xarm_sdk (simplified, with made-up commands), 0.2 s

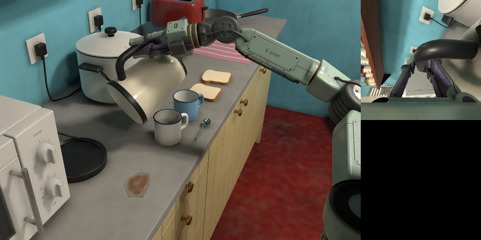R 834 -309 294, 93 26 -25, -15 -34 -93, 22. Camera 345 530 681, 33 -77 -54, -92 -40 2
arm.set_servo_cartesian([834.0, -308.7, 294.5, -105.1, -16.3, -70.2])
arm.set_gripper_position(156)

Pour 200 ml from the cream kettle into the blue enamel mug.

arm.set_servo_cartesian([832.6, -308.4, 297.7, -104.8, -16.3, -70.3])
arm.set_gripper_position(3)
